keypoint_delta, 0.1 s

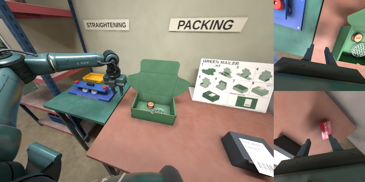R 604 366 31, 6 100 5, 60 1 -80, 60. L -112 327 432, 2 100 10, 97 0 -24, 36. Base. Camera 453, 0 59 81, 100 0 0

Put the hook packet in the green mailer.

R520527485502501498498500496 L500500500 B500500500
